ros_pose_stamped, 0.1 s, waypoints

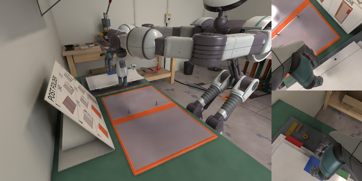R 787 -423 83, 20 53 -83, 9 -85 -52, 40, tips 21 28 153, 30 88 155, 6 89 155. L 787 -186 80, -10 -62 -78, -6 -78 63, 40, tips 21 -28 153, 30 -88 154, 6 -88 154. Base. Camera 1053 632 434, -37 -81 -46, -90 44 -5
right_pose: {position: {x: 0.7869, y: -0.4233, z: 0.0831}, orientation: {x: -0.955, y: -0.017, z: -0.109, w: 0.275}}
right_gripper: {position: 0.0401}
right_thumb: {thumb_x: 0.0210, thumb_y: 0.0278, thumb_z: 0.1530}
right_index: {index_x: 0.0299, index_y: 0.0881, index_z: 0.1548}
right_middle: {middle_x: 0.0059, middle_y: 0.0886, middle_z: 0.1545}
left_pose: {position: {x: 0.7869, y: -0.1859, z: 0.0799}, orientation: {x: 0.942, y: -0.043, z: -0.039, w: 0.331}}
left_gripper: {position: 0.0401}
left_thumb: {thumb_x: 0.0210, thumb_y: -0.0277, thumb_z: 0.1533}
left_index: {index_x: 0.0296, index_y: -0.0880, index_z: 0.1541}
left_middle: {middle_x: 0.0063, middle_y: -0.0884, middle_z: 0.1544}
base: {forward: 0.0000, left: 0.0000, turn_left: 0.000}

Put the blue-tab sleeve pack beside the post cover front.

right_pose: {position: {x: 0.7868, y: -0.4143, z: 0.0791}, orientation: {x: -0.955, y: -0.013, z: -0.111, w: 0.276}}
right_gripper: {position: 0.0399}
right_index: {index_x: 0.0298, index_y: 0.0883, index_z: 0.1548}
right_middle: {middle_x: 0.0060, middle_y: 0.0875, middle_z: 0.1538}
left_pose: {position: {x: 0.7870, y: -0.1949, z: 0.0779}, orientation: {x: 0.940, y: -0.049, z: -0.041, w: 0.334}}
left_thumb: {thumb_x: 0.0211, thumb_y: -0.0276, thumb_z: 0.1533}
left_index: {index_x: 0.0296, index_y: -0.0882, index_z: 0.1542}
left_middle: {middle_x: 0.0063, middle_y: -0.0883, middle_z: 0.1545}
base: {forward: -0.0005, left: 0.0003, turn_left: 0.000}
